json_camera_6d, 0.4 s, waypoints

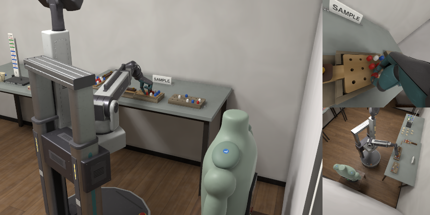R -101 -102 2338, -1 92 40, 93 -14 34, 0, tips 15 38 121, 17 63 122, 7 32 70, -8 29 64, -17 31 56. Base. Camera 1673, 2 -92 -40
{"arm": {"position": [-0.101, -0.102, 2.338], "rotation": [-0.373, -0.377, 0.848, 0.928, -0.143, 0.345], "gripper": 0.000, "thumb": [0.015, 0.038, 0.121], "index": [0.017, 0.063, 0.122], "middle": [0.007, 0.032, 0.070], "ring": [-0.008, 0.029, 0.064], "little": [-0.017, 0.031, 0.056]}, "base": [0.000, 0.000, 0.000]}

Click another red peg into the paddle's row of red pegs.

{"arm": {"position": [-0.098, -0.117, 2.331], "rotation": [-0.374, -0.376, 0.848, 0.927, -0.138, 0.348], "gripper": 0.000, "thumb": [0.015, 0.036, 0.121], "index": [0.018, 0.065, 0.123], "middle": [0.007, 0.032, 0.070], "ring": [-0.008, 0.029, 0.064], "little": [-0.017, 0.031, 0.057]}, "base": [0.000, 0.000, 0.000]}
